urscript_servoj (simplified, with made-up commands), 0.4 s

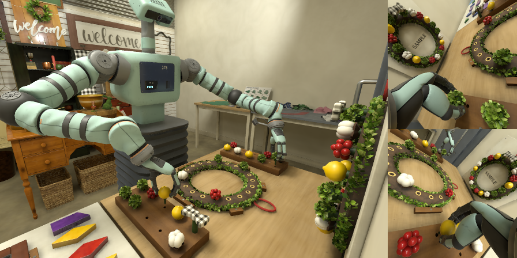R joints 29 65 -45 110 73 -51 20, 437 -239 78, 0 0 -100, 76 65 0, 30, tips 13 17 104, 18 60 105, 4 59 105. L joints 41 47 -40 78 86 -60 0, 560 243 77, 0 0 -100, -77 64 0, 31, tips 13 -17 104, 17 -60 105, 4 -60 106. Torso joints 328. Base. Camera 824 -509 396, -68 68 -27, 71 71 0
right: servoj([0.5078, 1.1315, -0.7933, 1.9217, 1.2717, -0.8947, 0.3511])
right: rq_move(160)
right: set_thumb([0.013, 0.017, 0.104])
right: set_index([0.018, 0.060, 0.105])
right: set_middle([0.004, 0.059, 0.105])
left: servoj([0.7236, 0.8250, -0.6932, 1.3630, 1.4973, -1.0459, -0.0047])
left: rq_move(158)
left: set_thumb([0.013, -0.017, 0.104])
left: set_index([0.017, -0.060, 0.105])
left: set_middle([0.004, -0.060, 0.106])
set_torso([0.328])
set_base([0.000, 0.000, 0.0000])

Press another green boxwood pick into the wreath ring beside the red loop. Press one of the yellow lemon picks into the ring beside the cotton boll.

right: servoj([0.5549, 1.1086, -0.8014, 2.1545, 1.1731, -1.1048, 0.6915])
right: rq_move(210)
right: set_thumb([0.015, 0.038, 0.098])
right: set_index([0.018, 0.047, 0.101])
right: set_middle([0.004, 0.051, 0.102])
left: servoj([0.8291, 0.7739, -0.7512, 1.4705, 1.4108, -1.1456, 0.2677])
left: rq_move(208)
left: set_thumb([0.014, -0.037, 0.099])
left: set_index([0.017, -0.047, 0.102])
left: set_middle([0.004, -0.053, 0.104])
